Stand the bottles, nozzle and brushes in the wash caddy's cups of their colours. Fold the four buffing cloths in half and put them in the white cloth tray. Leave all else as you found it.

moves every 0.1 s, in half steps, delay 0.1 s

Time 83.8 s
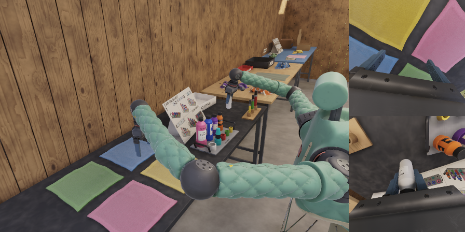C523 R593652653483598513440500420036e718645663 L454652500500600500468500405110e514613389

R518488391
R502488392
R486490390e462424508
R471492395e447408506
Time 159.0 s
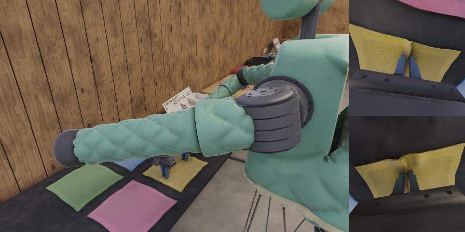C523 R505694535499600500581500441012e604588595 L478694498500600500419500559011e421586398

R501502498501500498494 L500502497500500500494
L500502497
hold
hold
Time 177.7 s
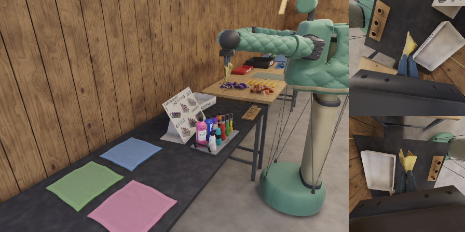C523 R614598763500600500596500470005e696544858 L600598719500600500405500530004e579534595

hold
hold
hold
R492498498501502502500 L490498499500500500500
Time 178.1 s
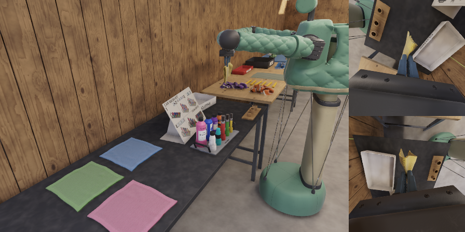C523 R614598763500600500595500470005e696544859 L600598720500600500405500530004e579534595

R482498502501504502500 L478500502501502502500
R470500505501506502500 L461500506501506502500
R459502507502508503500 L447502510500508504500
R448502507503508505500 L433502514502510506500
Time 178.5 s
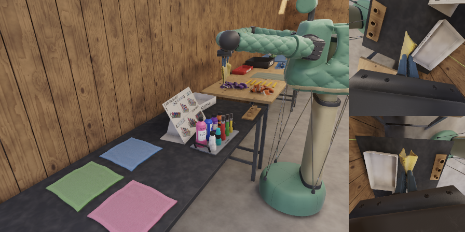C523 R609599764499600500594501467005e695544858 L594599721499600501406499533004e579535595

R438502511503510505500 L422502519502510506500e495510515
R435502513503512508500 L417502519503510505500e496510519
R436502512503512508500e462502481 L417502519504512507500e495514522
R436502512504512507500e458500479 L417502519503512508500e494516525
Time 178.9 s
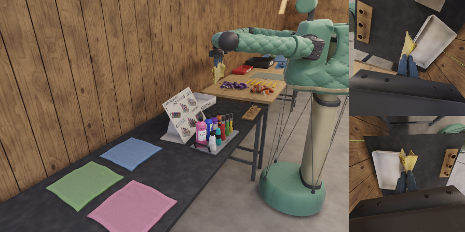C523 R596600767495600502591505460005e689545855 L577600725496600502408496540004e579536597

R435502510504512507500e456502476 L417500519503512508500e493516523
R434502511504512507500e455508477 L417502519504512507500e494518525
R434502511503512505500e456508476 L418502521504512507500e494518528
R433504509503512505500e454508472 L417504522504512507500e493520533
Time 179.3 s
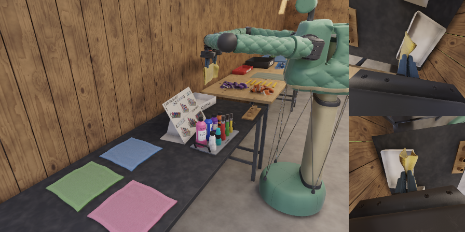C523 R582601770492600505588510453005e682544852 L560601730493600504412491547004e578538601

R434506511504512507500e454508472 L417506522505512508500e493522538
R434508511504512507500e453508471 L418508521505512508500e493524538
R435514513504512507500 L418514521505512508500e493524542
R436524512504510507500 L424524522504512507500
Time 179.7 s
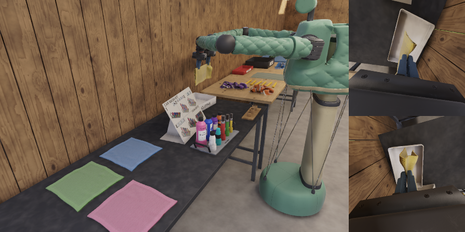C523 R567603773489599508583514445005e675544847 L542603734489599508417487554004e577540606

R441534511504510507500 L428534521504510507500
R444542512505510508500 L433544521504510507500
R449552513504508507500 L438552522505508508500
R456564513504506507500e462536474 L449564520505506508500e495550548
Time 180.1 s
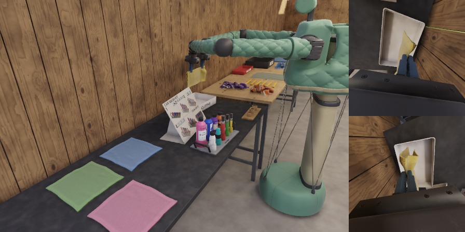C523 R555612776485598511578519440005e668548843 L527612739486598511421482559004e576546612

R464568514504504507500e465536475 L457568518504506507500e497550544
R469570510504504507500e468540475 L465572515504506507500e498552542
R471574511505504504500e468546475 L466574514504504507500e501558542
R472578513505502504500e469548473 L467576516506502506500e499562548
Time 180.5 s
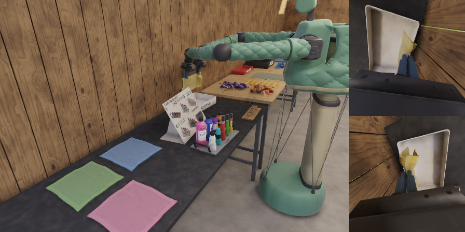C523 R547626779482597514575523438005e663554840 L518627743483597514424478562004e575554618

R472580513503502505500e470548474 L470580516505502504500e504562547
R476582510502502503500 L475584513
R480580513 L480580513502502503500
R485568510 L486570511
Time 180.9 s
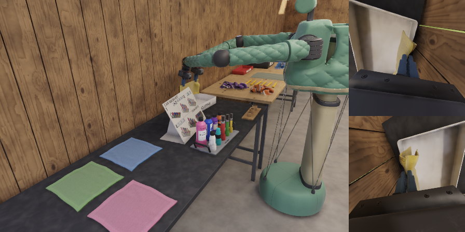C523 R541644782481597516574525438005e660562836 L511644747481597516425475562004e575564624

R491558508501500502500 L490558506
R495542503 L493540504e506536543
R497526502 L498528504
R497512499 L498512501
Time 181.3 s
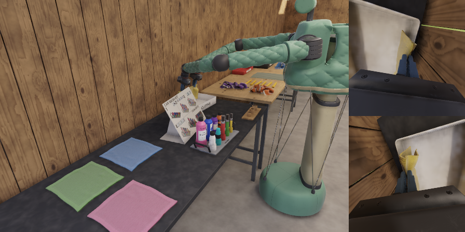C523 R538656784481597517574526438005e658569834 L509656749481597517426474562004e576571628

Re481510481 L501502497
hold
hold
hold
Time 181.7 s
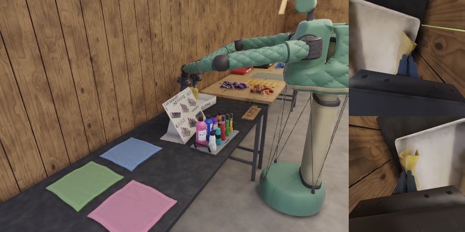C523 R538657784480597517574526438005e657569834 L509657749480597517426474562004e577572629

hold
L502496499
hold
hold
L503494498
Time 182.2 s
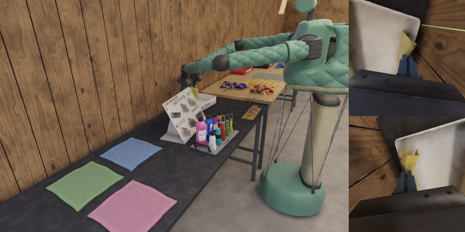C523 R538657784480597517574526438005e657569834 L509657750480597517426474562004e577572630

hold
hold
hold
hold
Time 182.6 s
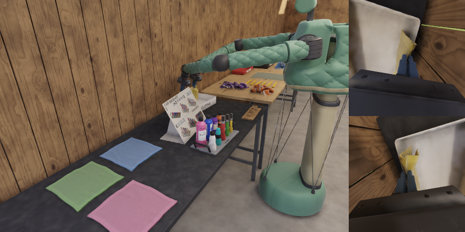C523 R538657784480597517574526438005e657569834 L509657750480597517426474562004e577572630

R497500502 L497500502
R493502507 L492502505
R487504513 L486504511
R484508515 L482508513499502503500
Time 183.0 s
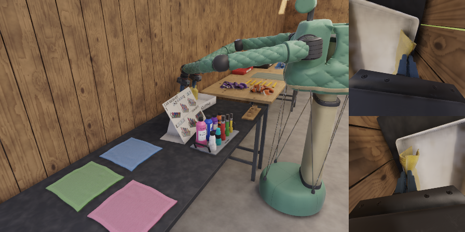C523 R537658786480597517574526438005e657570833 L507658751481597517426474562004e577573631

R489514509 L488516510
R498520501 L496522500
R510518489 L510518489
R519512481 L519510481
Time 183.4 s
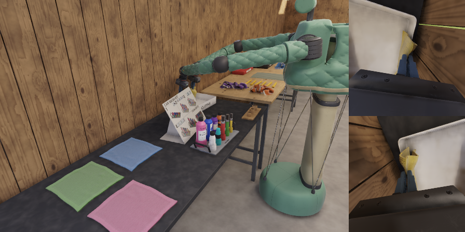C523 R535662788480597517574526438005e656572832 L505662753480597516427474563004e578575635

R524508478 L526506477
R527508478e492510491 L526506477
R525508480 L525508480e502514499
R523508481 L522510479e502512499
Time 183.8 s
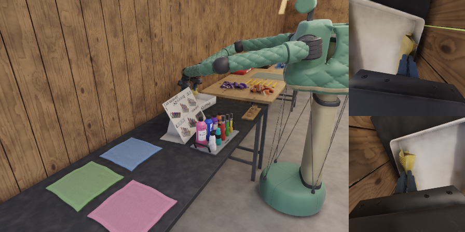C523 R540664784480597517574526438005e657573833 L510664749480596517427474563004e577576630

R523510481500502500500 L522510479
R525512480 L524512478
R524512478 L525512480
R524512478 L522512479
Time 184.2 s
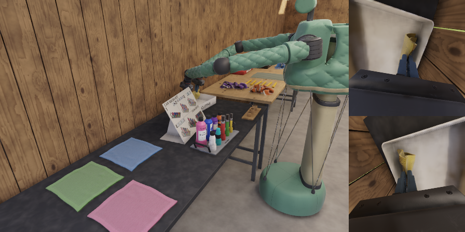C523 R544667780480597517573526437005e658574834 L514667745480597517427474563004e577576625

R523512481 L522512479
R523514481 L523512481
R520514480 L522514479
R522514482 L522516479
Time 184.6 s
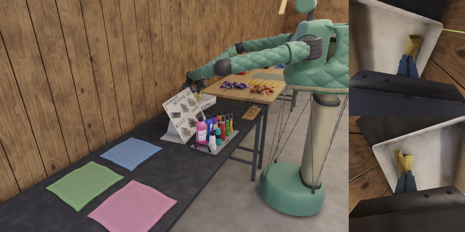C523 R549671776480597517573526437005e659576834 L519670741480596517427474563004e577577620

R523516481 L523516481
R523518481 L523516481e503514498
R520516480 L520516480
R520516480 L519516481
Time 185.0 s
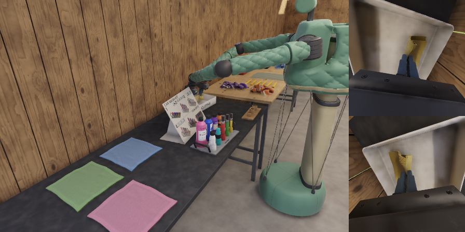C523 R553675773480597517573526437005e660578835 L523674737480597517427474563004e577579616

R522516482 L520516483
R520516483 L520516483
R520518483 L522518482
R520518483e490514488 L520520483
